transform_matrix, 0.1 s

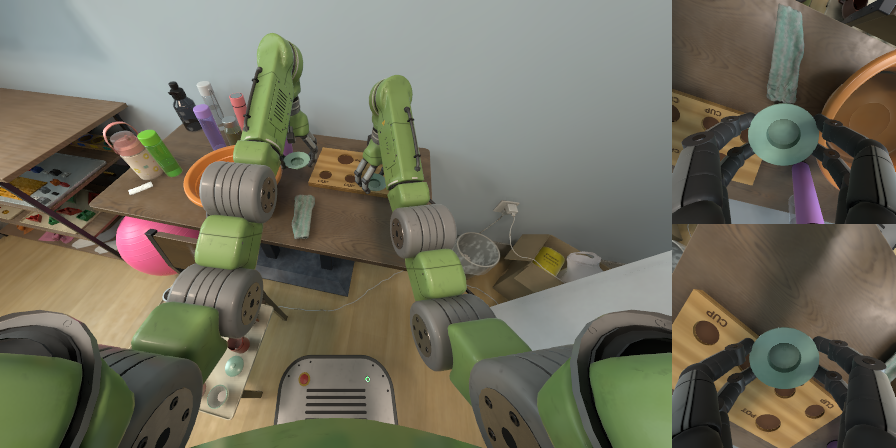R 636 -123 857, 0 0 -100, -53 85 0, 63, tips 18 -40 147, 18 39 147, -18 39 147, -18 -39 147. L 665 117 917, 0 0 -100, -11 99 0, 61, tips 18 39 147, 18 -38 146, -18 -38 147, -18 38 147. Base. Head 0 53. Camera 111 -1 1344, 59 0 -80, 0 -100 0
right matrix: -0.851 -0.525 0.003 0.636 -0.525 0.851 -0.003 -0.123 -0.001 -0.004 -1.000 0.857; gripper: 0.063; thumb: 0.018 -0.040 0.147; index: 0.018 0.039 0.147; middle: -0.018 0.039 0.147; ring: -0.018 -0.039 0.147
left matrix: -0.994 -0.112 -0.003 0.665 -0.112 0.994 0.002 0.117 0.003 0.002 -1.000 0.917; gripper: 0.061; thumb: 0.018 0.039 0.147; index: 0.018 -0.038 0.146; middle: -0.018 -0.038 0.147; ring: -0.018 0.038 0.147
base: 0.000 0.000 0.000
head: 0.000 0.929

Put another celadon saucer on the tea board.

right matrix: -0.851 -0.525 0.003 0.636 -0.525 0.851 -0.004 -0.123 0.000 -0.005 -1.000 0.857; gripper: 0.060; thumb: 0.018 -0.038 0.147; index: 0.018 0.038 0.147; middle: -0.018 0.038 0.147; ring: -0.018 -0.038 0.147
left matrix: -0.994 -0.112 -0.003 0.665 -0.112 0.994 0.001 0.116 0.003 0.001 -1.000 0.918; gripper: 0.059; thumb: 0.018 0.037 0.146; index: 0.018 -0.037 0.146; middle: -0.018 -0.038 0.146; ring: -0.018 0.038 0.146
base: 0.032 -0.037 -0.041
